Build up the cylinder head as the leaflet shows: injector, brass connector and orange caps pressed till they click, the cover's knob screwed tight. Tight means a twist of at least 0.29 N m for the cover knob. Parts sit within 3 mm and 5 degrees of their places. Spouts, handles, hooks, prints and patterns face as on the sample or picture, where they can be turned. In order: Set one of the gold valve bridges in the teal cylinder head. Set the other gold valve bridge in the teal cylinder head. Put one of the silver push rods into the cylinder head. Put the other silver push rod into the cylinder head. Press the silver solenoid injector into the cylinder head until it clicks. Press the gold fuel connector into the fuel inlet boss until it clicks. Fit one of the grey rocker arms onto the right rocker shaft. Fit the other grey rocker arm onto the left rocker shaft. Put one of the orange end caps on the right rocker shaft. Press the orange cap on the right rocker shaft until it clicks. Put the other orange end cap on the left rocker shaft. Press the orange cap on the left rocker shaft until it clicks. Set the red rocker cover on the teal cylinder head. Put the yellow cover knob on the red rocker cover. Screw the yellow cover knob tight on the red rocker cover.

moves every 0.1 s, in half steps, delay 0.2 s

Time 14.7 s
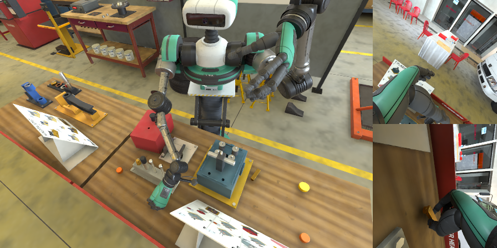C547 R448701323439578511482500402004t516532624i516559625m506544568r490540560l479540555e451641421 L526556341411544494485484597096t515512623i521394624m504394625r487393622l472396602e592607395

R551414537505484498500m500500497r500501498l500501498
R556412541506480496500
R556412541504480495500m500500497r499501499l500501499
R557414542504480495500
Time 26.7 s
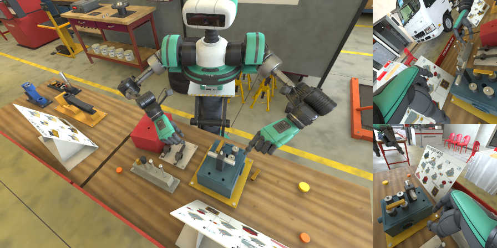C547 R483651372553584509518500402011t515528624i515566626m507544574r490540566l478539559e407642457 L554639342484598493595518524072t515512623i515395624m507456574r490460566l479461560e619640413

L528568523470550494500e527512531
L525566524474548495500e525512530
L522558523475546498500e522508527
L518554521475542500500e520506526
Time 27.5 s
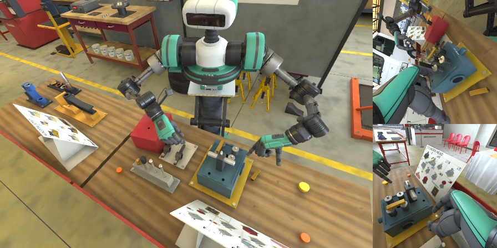C547 R483651372553584509518500402011t515528624i515566626m507544574r490540566l478539559e407642457 L564666350475591466588506453072t515512623i515395624m507456574r490460566l479461560e629644425

L507524515486522504500e510500514
L506520513489518502500e509500512
L503514510491514501500e506500508
L502508505496508501500e502500505
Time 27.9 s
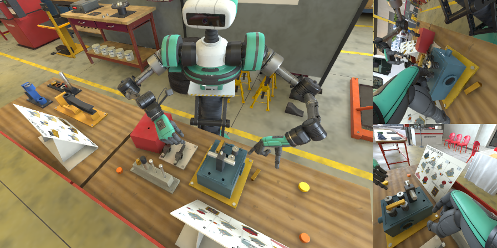C547 R483651372553584509518500402011t515528624i515566626m507544574r490540566l478539559e407642457 L565672354466586461578502437072t515512623i515395624m507456574r490460566l479461560e632644429

L501504503497504501500e501500503
hold
hold
hold
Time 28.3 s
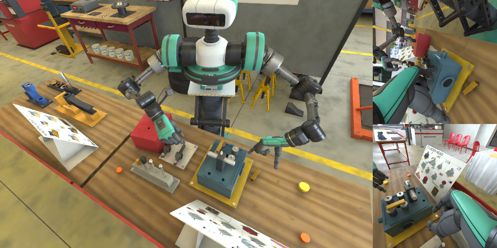C547 R483651372553584509518500402011t515528624i515566626m507544574r490540566l478539559e407642457 L566673355463584460574500433072t515512623i515395624m507456574r490460566l479461560e632644429

L502516501t500496501i500509502
L503534499t500491501i500514501
L503544497t500489501i500516501
L503546497t500487500i500512500
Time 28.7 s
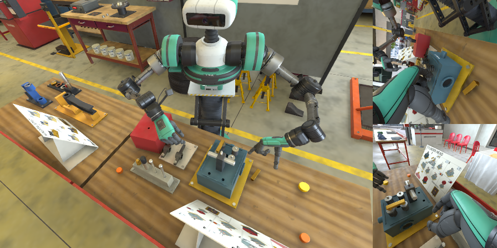C547 R483651372553584509518500402011t515528624i515566626m507544574r490540566l478539559e407642457 L566676355463584460574500433068t515510624i515399625m507456574r490460566l479461560e632645430

L501550498t500488500i500512500
L500548500497502501500t500487500i500511500
L500544500t500488500i500505500
L497542501500500500500t500495500i500503500
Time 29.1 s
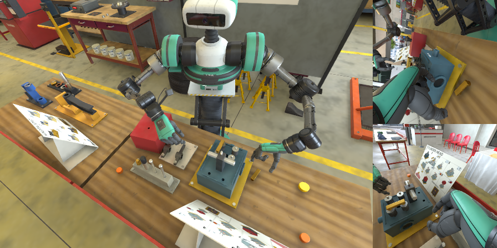C547 R483651372553584509518500402011t515528624i515566626m507544574r490540566l478539559e407642457 L566686354463584460574500433044t515495624i515417625m507456574r490460566l479461560e630648431

L495538502t500496500
L495532502t500501500
L497518503t500492499i500509499m500500499r500500499l500500499
Lt500499500i500501500m500501500l500499500
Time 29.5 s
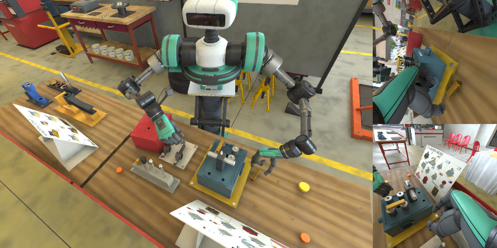C547 R483651372553584509518500402011t515528624i515566626m507544574r490540566l478539559e407642457 L566694354463583459574500432034t515487624i515421625m507456574r490460566l479461560e629651431

Lt500493499i500507499l500500499
Lt500501500i500496500m500500501l500500501
L500504500t500499500i500502500
L500526500t500495501i500506501
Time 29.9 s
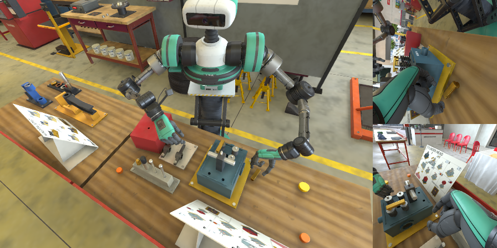C547 R483651372553584509518500402011t515528624i515566626m507544574r490540566l478539559e407642457 L565696354463583459574500432026t515482624i515427625m507457574r490460566l479461559e628651432

L501550503t500489501i500511501
L501548503t500489500i500511500
L499534502t500488500i500506500
L500516500t499495500i500507500
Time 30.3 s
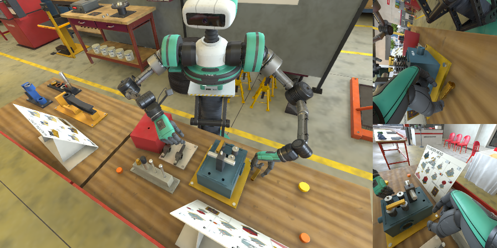C547 R483651372553584509518500402011t515528624i515566626m507544574r490540566l478539559e407642457 L566703354463583460574500432016t515476625i515433626m507456574r490460566l478461560e627654432

Lt500497500
Li500502499
Lt501494498i501506497m500500499l500500499
L500500500t501488496i502510496m500500497r500500497l501500497
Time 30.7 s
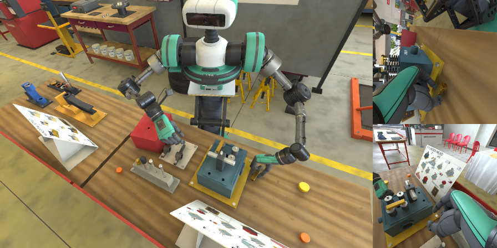C547 R483651372553584509518500402011t515528624i515566626m507544574r490540566l478539559e407642457 L565706355463583459574500432007t515469625i515439626m507456574r490460566l478461560e626655432

Lt501485495i502513495
Li502513496m500500497r500500497
Lt501487496m500500497r500500497l501499497
Lm500500497
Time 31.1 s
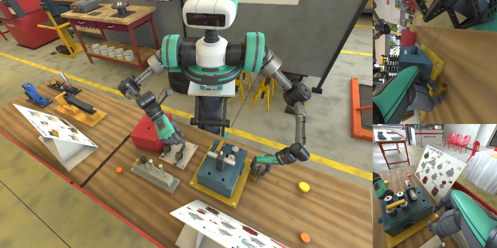C547 R483651372553584509518500402011t515528624i515566626m507544574r490540566l478539559e407642457 L565706354463583459574500432004t515467624i516440625m507456572r490460563l479461557e626655432

Lm500500497r500500497
L500490500m500500497r500500497l500500498
L500472500e511486498
L496448501m500500497r500499498l500500498
